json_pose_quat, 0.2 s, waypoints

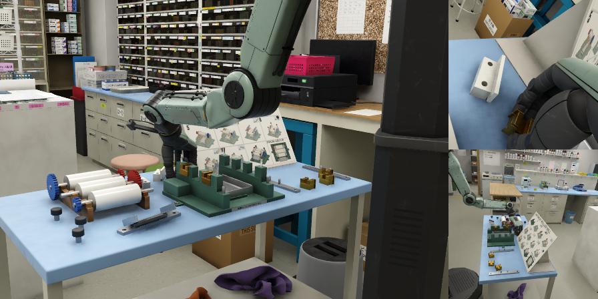R 534 -322 21, 0 0 -100, 1 -100 0, 25, tips 20 33 149, 31 77 150, 8 77 150, -13 48 79. Base. Camera -135 867 420, 39 -89 -22, -92 -40 2
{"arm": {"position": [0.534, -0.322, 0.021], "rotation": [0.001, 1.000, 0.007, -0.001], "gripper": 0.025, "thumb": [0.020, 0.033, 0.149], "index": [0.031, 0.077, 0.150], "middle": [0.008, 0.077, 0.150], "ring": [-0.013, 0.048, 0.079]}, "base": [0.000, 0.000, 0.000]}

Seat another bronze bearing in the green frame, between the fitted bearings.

{"arm": {"gripper": 0.010, "thumb": [0.020, 0.038, 0.147], "index": [0.031, 0.076, 0.150], "middle": [0.008, 0.075, 0.148], "ring": [-0.014, 0.048, 0.080]}, "base": [0.000, 0.000, 0.001]}
